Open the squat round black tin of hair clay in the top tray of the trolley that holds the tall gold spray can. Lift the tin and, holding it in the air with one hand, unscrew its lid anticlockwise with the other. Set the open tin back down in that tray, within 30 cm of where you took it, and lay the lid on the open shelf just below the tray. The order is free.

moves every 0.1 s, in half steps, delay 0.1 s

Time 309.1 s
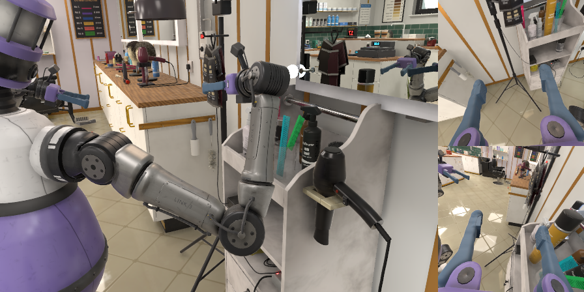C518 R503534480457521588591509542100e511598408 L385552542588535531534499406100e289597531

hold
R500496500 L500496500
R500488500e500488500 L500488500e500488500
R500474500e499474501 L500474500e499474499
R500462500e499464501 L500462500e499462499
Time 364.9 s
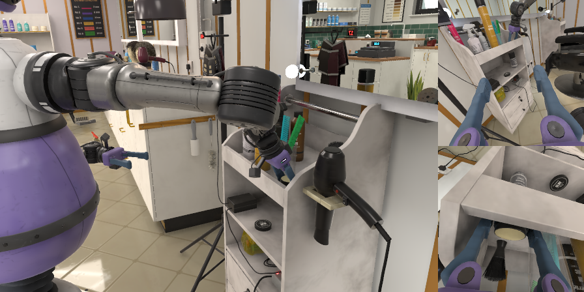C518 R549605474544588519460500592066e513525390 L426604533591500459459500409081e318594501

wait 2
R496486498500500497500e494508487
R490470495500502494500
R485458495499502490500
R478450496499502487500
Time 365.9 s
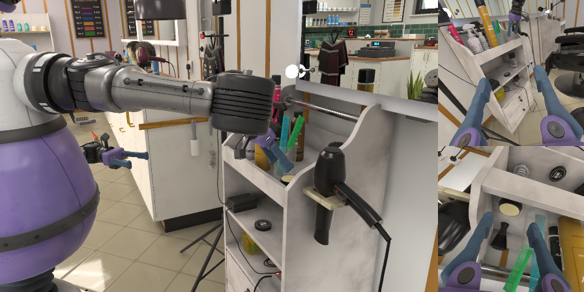C518 R541586474555581518463505593066e510527385 L426604533591500459459500409081e318594501

R494402527498496510500
R509400516499498514500
R517398507502500514500
R520396501502502511478
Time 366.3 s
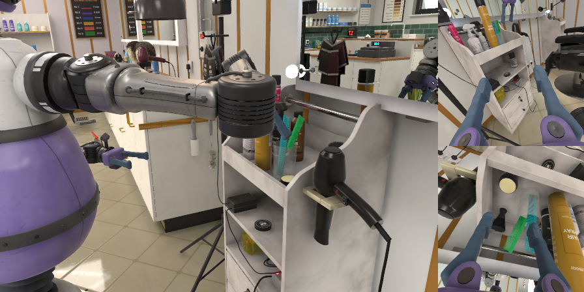C518 R541564478549585518461503592066e512527388 L426604533591500459459500409081e318594501

R522400510504510510500
R524404527505522509500
R527414548508536512500
R527428567511548512500
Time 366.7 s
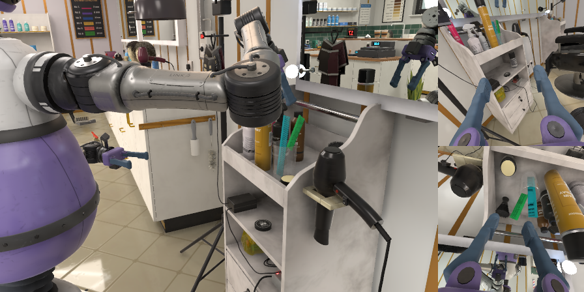C518 R546541482544589516472496596044e516524397 L426604533591500459459500409081e318594501

R528442580513556512500
R526452589515560511500e509448612
R521468596514564509500
R517484600511568506500
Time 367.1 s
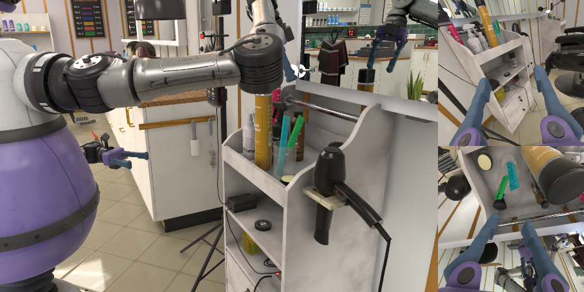C518 R551529500539592507516486598044e520514421 L426604533591500459459500409081e318594501

R510508601505570506500
R506526599501570504500
R500546591497564500500
R497562575493556498500
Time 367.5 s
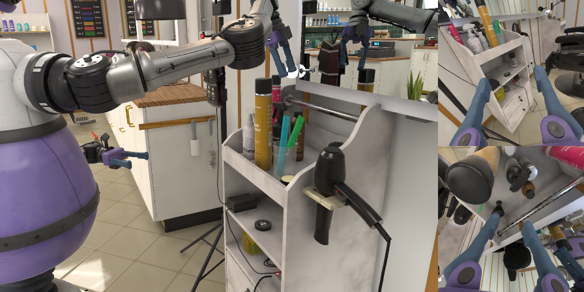C518 R553531522533594490564486576044e515505451 L426604533591500459459500409081e318594501

R491570538483546502500
R483570505474536504500
R485556489477522504500
R491536490487512504500
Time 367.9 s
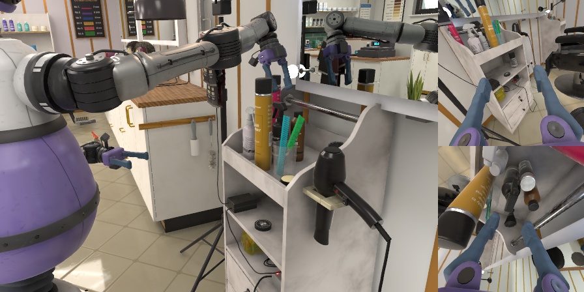C518 R550546529524591467585497553044e502508475 L426604533591500459459500409081e318594501

R498516491
R500506497
R501500501500500500500
R501500501
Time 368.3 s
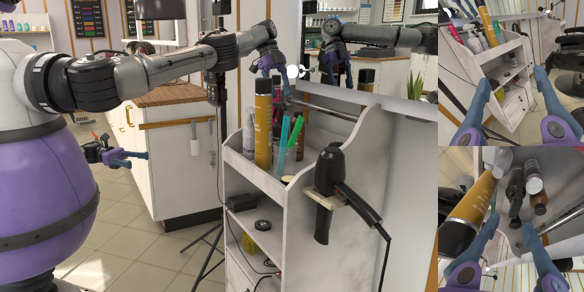C518 R549549528522590463587500550044e500511478 L426604533591500459459500409081e318594501

hold
R501502499 L500500500
R501514499
R500530497
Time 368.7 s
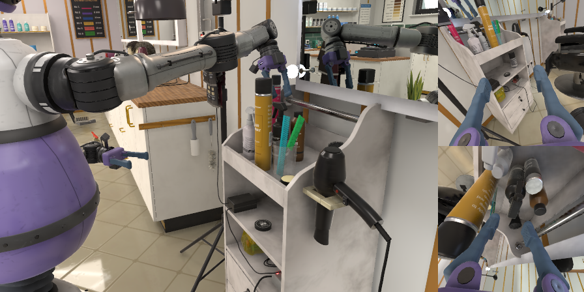C518 R549550528522590462587500550044e500511478 L426604533591500459459500409081e318594501

R502538496
R503536495
R503532497
R503530497
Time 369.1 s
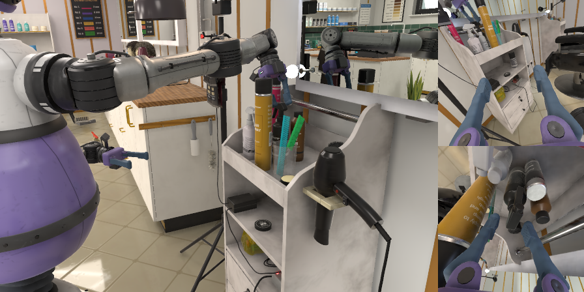C518 R549557527522590462587500550044e502514476 L426604533591500459459500409081e318594501

R502522496
R500512497
R500506500
hold
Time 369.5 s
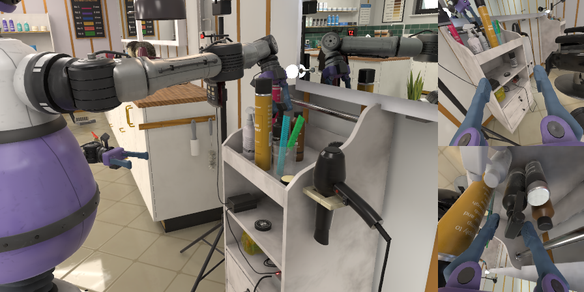C518 R550562526522590462587500550044e504516475 L426604533591500459459500409081e318594501

hold
R500498500500500500463
hold
hold
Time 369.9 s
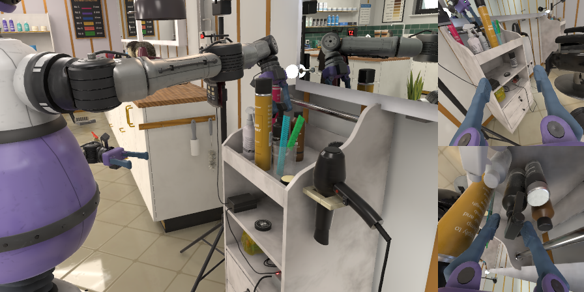C518 R550562526522590462587500550034e504516475 L426604533591500459459500409081e318594501

hold
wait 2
R500494500
R501488499
R506484495
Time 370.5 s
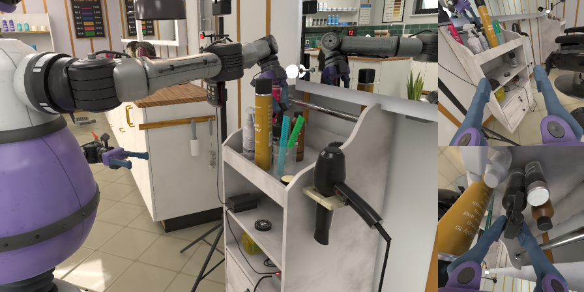C518 R550561526522590462587500550018e503516475 L426604533591500459459500409081e318594501

R511484488500498500500
R521488476
R535492464500496500500
R541496458500492500500
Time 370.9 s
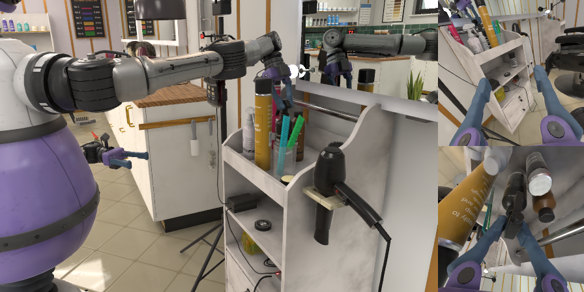C518 R554559522522590463586500551018e505515472 L426604533591500459459500409081e318594501

R542498460500488500500
R545498463500484500500
R547498463500480500500
R547498466500478500500
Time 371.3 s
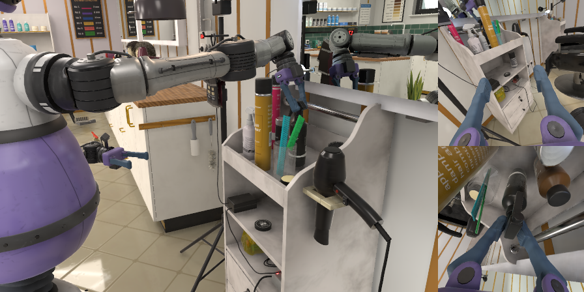C518 R564558514526590465580500560018e511515464 L426604533591500459459500409081e318594501

R544500471500478500500
R529506482500484500500
R515510490499490499500
R504510496
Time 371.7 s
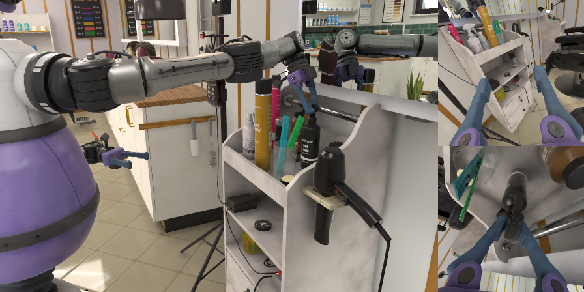C518 R572560508531590469571500570018e514515457 L426604533591500459459500409081e318594501

R501508499
R500506500
R500506500501500501527
hold
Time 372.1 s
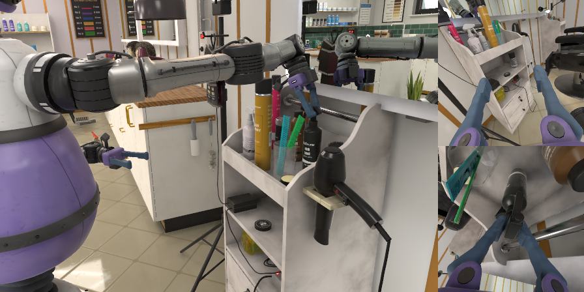C518 R572562508531590469570500571018e514516456 L426604533591500459459500409081e318594501

hold
hold
hold
hold
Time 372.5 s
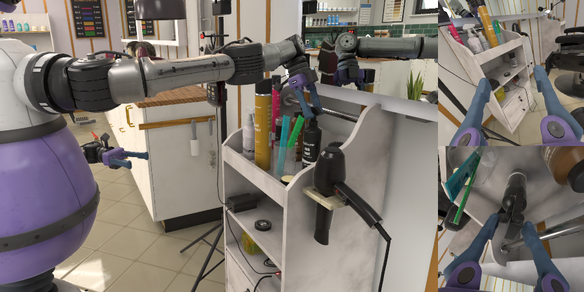C518 R572562508531590470570500571045e514516456 L426604533591500459459500409081e318594501

R499498501
R496486504
R493472507
R490460509
R486450515499500499536
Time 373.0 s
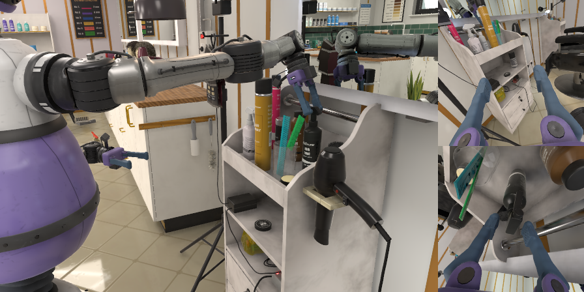C518 R571558509531590470570500571045e514515456 L426604533591500459459500409081e318594501

R483442517
R482436519
R481428517
R479424519
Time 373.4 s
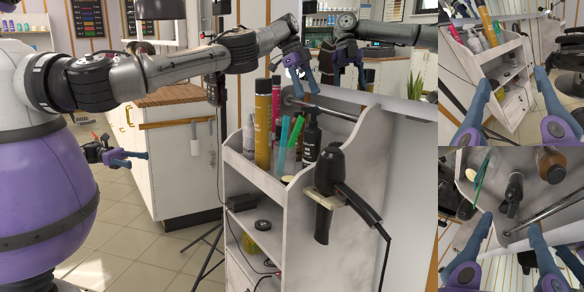C518 R567544513531590469570500571079e512510461 L426604533591500459459500409081e318594501

R480430520
R483440517
R489458512
R494474505
